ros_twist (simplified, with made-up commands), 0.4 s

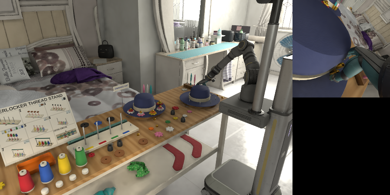R 517 -67 56, 0 0 -100, 82 57 0, 63, tips 13 3 105, 20 77 106, 5 80 105. Base. Camera -565 1409 784, 71 -57 -40, -63 -77 -2

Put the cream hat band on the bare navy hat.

twist: {linear: {x: 0.001, y: 0.003, z: -0.014}, angular: {x: 0.00, y: 0.00, z: 0.02}}
gripper: {position: 0.049}
thumb: {thumb_x: 0.000, thumb_y: -0.026, thumb_z: 0.000}
index: {index_x: -0.001, index_y: 0.011, index_z: -0.001}
middle: {middle_x: 0.000, middle_y: 0.015, middle_z: 0.001}
cmd_vel: {linear: {x: 0.000, y: 0.000}, angular: {z: 0.000}}
